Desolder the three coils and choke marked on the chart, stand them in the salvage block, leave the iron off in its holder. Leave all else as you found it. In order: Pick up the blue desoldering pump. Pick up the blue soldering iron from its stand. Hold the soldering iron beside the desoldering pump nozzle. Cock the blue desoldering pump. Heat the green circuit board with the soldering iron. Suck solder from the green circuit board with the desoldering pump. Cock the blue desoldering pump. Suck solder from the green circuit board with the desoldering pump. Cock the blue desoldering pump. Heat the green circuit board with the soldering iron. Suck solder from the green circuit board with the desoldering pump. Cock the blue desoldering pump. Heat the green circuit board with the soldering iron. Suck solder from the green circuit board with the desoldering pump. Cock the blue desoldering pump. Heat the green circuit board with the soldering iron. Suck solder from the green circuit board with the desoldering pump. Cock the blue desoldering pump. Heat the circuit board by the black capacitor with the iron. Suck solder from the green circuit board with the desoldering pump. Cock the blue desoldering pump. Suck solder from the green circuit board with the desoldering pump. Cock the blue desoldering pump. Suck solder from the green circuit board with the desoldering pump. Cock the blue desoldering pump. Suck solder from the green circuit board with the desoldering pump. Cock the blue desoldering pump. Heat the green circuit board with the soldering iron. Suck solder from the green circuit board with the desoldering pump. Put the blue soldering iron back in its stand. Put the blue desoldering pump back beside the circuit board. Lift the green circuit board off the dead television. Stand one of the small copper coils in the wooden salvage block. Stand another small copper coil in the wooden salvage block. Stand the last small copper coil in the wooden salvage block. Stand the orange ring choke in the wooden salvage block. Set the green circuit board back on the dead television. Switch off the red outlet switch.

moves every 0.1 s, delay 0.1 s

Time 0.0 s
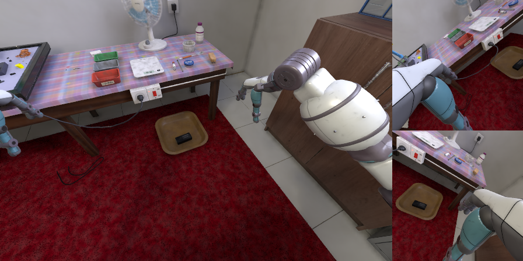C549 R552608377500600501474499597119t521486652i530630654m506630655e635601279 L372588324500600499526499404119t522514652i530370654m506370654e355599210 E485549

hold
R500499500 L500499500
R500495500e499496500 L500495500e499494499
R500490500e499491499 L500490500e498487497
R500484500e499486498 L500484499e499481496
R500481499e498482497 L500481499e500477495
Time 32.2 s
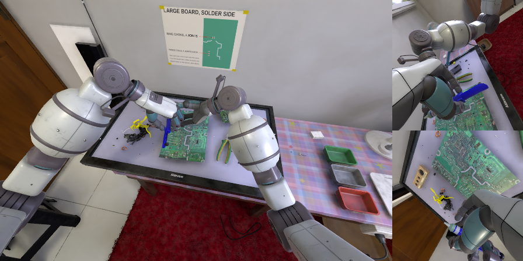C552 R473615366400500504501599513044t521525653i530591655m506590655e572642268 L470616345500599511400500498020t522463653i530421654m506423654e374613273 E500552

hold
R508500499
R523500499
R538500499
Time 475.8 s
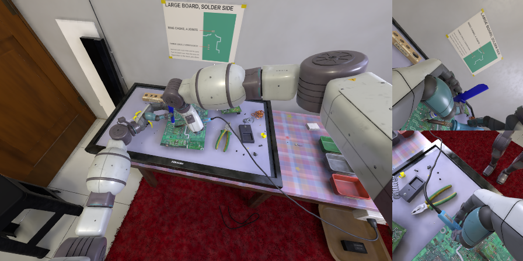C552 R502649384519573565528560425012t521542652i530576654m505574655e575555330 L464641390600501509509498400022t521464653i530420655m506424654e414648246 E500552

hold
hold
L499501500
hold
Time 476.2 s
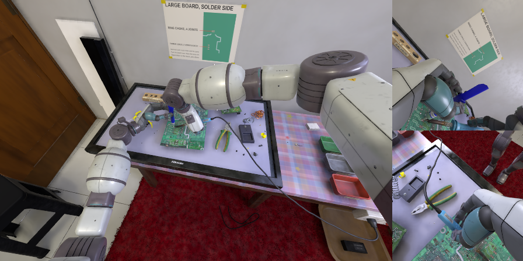C552 R502649384519573565528560425012t521542652i530576654m505574655e575555330 L464641390600501509509498400022t521464653i530420655m506424654e414648246 E500552

L500500500
Rt498528489m501491496
R500500500
hold
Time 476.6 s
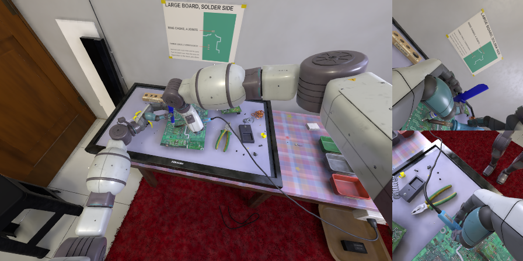C552 R502649384519573565528560425012t521542652i530576654m506574655e574555330 L464641390600501509509498400022t521464653i530420655m506424654e414648246 E500552

R502499500 L500501500
R506498500 L500503500
R508497500 L500504500
hold
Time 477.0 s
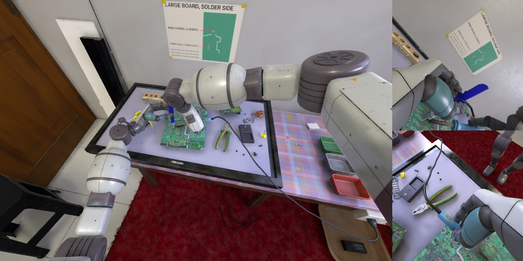C552 R504649384519573565528560425012t521542652i530575654m506574655e576555329 L464642390600501509509498400022t521464653i530420655m506424654e415648246 E500552

hold
hold
L500500502t501495499i500504499
L500500503t502490498i500507498m500503499
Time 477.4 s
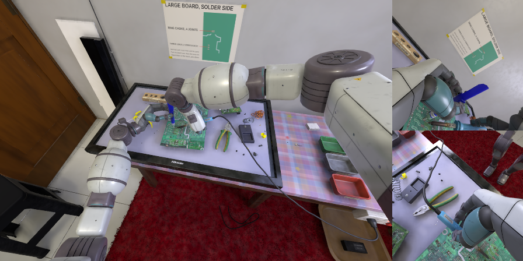C552 R504648384519573565529560425012t520542652i530575654m506574655e577555329 L464643390600501509509498400022t522464653i530420655m506424654e415648246 E500552

Lt502485496i499510497m500505499
Lm500505498
L500500500t501486496i500509497m500506497
hold
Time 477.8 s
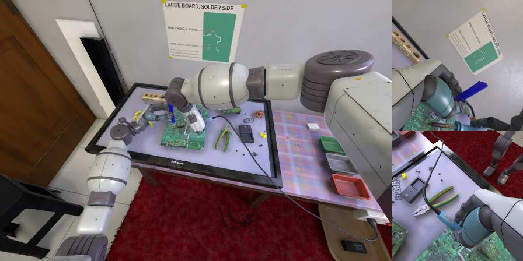C552 R504648384519573565529560425012t520542652i530575654m506574655e577555329 L464643391600501509509497400019t522462653i530422654m506425655e415648246 E500552

Lm500506498
R502497500 L500496500
R506493498 L500489500
R509489497 L500483500
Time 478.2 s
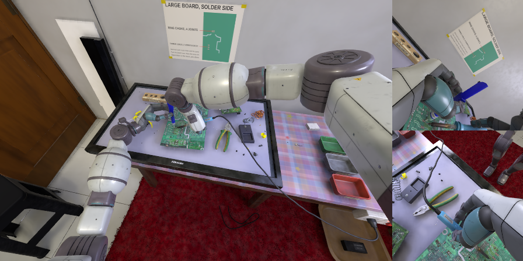C552 R505648384519573565529560425012t520542652i530575654m506575655e578554329 L464642391600501509509497400019t522462653i530422654m506425654e414648246 E500552

R510487497 L500481499
R507489498e506490500 L500485499
L500492500
hold
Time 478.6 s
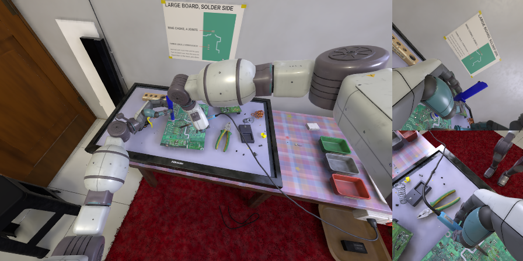C552 R508643383519573566529560425012t520542652i530575654m506575655e581551329 L464635391600501509509497400019t522462653i530422654m506425655e412647247 E500552

hold
Rt501528489 Lt500486496
R503497498 L499499498
R514487489 L492495490498500499500
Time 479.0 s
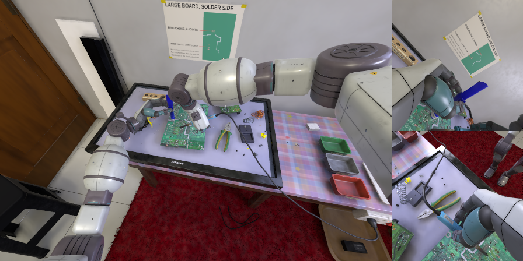C552 R508644383519573565529560425012t520542652i530575654m506575655e581551329 L464635391600501509509497400019t522462653i530422654m506425655e412647247 E500552

R526478479500500500500 L485492480496500499500
R525481466500501502500 L486493471492501500500
R515493455500502503500e531496489 L492497467488501500500
R505504448500503504500e522502491 L497502467484502499500
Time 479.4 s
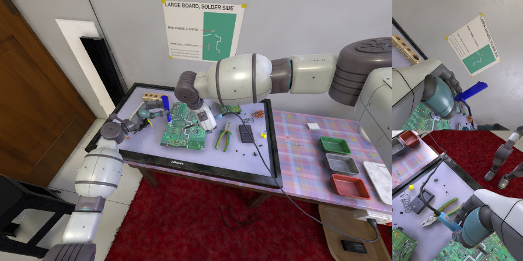C552 R516637373518573565527560425012t519542652i530575654m506575655e594547325 L460633383600501509509490401019t522462653i530422654m506425655e403646237 E500552

R500508446500503504500 L498505467483502499500
R499509444500504504500 L497504467483502499500
R500509443500504504500t503529489m501489495 L498504465483502499500
R500509444500504505500 L499504465483502499500
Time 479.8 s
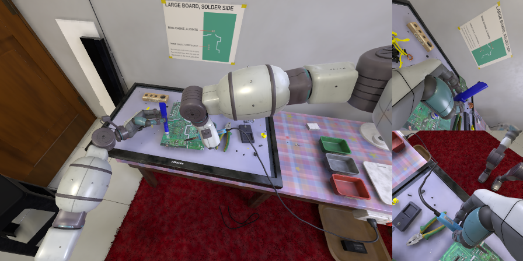C552 R517640351517574565520562424012t519542652i530575654m506576655e602551321 L459634369600502507507467406019t522462653i530422654m506425655e391643226 E500552

R499510444500503505500e513513492 L499505465482502500500
R499509444500503505500e509512493 L498504466482502500500
R499509444500503504500e507514494 L498504466483502500500t499486496m501507497
R499509444499504504500e508519493 L499505467483502499500
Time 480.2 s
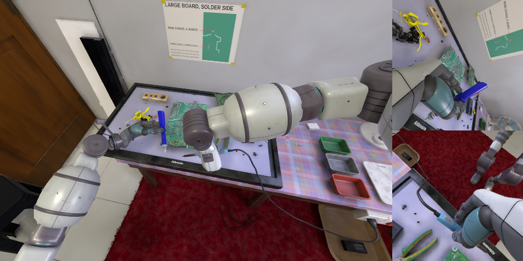C552 R516644331515574566513564424012t519542652i530574654m507576655e605555319 L458636357600502505506447416019t522462653i530422654m506425655e383639219 E500552

R499510445499504505500e505520493 L500506467483502499500
R499510445500503505500e503520494 L501507468482502499500
R497512447500503505500t504529489 L502510469482502500500
R491518453500503504500 L504514470483502500500
